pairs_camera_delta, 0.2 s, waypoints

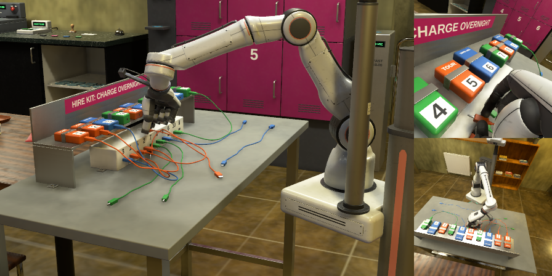R -195 -16 1879, -24 92 31, 18 -28 94, 0, tips 25 54 154, 25 83 156, 9 62 91, -14 59 81, -31 58 74. Base. Camera 1401, 0 -96 -28

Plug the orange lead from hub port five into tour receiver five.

position x=+21 y=-15 z=-7 rotation rx=-0.4 ry=+5.2 rz=-0.1 thumb thumb_x=+1 thumb_y=+14 thumb_z=-7 index index_x=+3 index_y=-15 index_z=-8 middle middle_x=+0 middle_y=+2 middle_z=-1 ring ring_x=-1 ring_y=+2 ring_z=-1 little little_x=+0 little_y=+1 little_z=-1 | base forward=+0 left=+0 turn_left=+0.0
